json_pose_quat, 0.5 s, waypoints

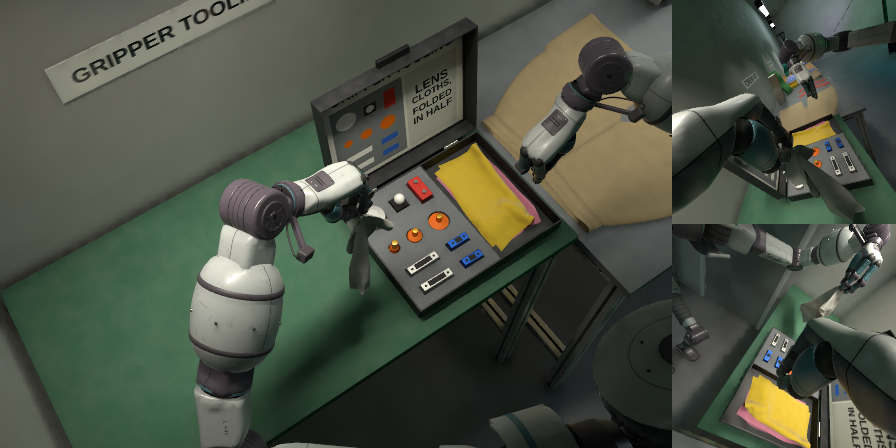R 648 -47 236, 0 0 -100, -30 95 0, 0, tips 20 47 152, 27 63 155, 9 54 85. L 619 339 339, 10 -30 -95, -45 84 -32, 0, tips 22 -51 151, 31 -67 154, 6 -65 152. Base. Camera -41 510 1490, 48 -10 -87, -27 -96 -4
{"right": {"position": [0.648, -0.047, 0.236], "rotation": [0.000, 0.152, -0.988, 0.002], "gripper": 0.000, "thumb": [0.020, 0.047, 0.152], "index": [0.027, 0.063, 0.155], "middle": [0.009, 0.054, 0.085]}, "left": {"position": [0.619, 0.339, 0.339], "rotation": [0.012, -0.236, 0.958, -0.162], "gripper": 0.000, "thumb": [0.022, -0.051, 0.151], "index": [0.031, -0.067, 0.154], "middle": [0.006, -0.065, 0.152]}, "base": [0.000, 0.000, 0.000]}

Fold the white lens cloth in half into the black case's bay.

{"right": {"thumb": [0.020, 0.050, 0.151], "index": [0.027, 0.066, 0.155]}, "left": {"position": [0.577, 0.396, 0.329], "rotation": [0.009, -0.229, 0.964, -0.137], "thumb": [0.023, -0.067, 0.145], "index": [0.029, -0.055, 0.148], "middle": [0.006, -0.063, 0.151]}}
